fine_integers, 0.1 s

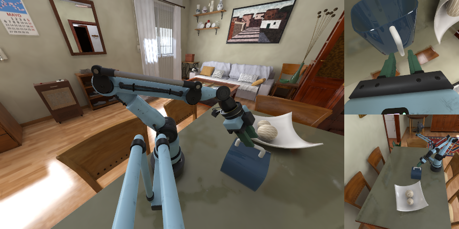R 309 -48 937, 60 -24 -76, 66 69 30, 34. Camera 4 -350 1235, 4 86 -52, 100 -5 0
30939,-4791,93707,10257,22079,470,3371

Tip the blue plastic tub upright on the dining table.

31313,-4366,91854,10257,22070,492,3371
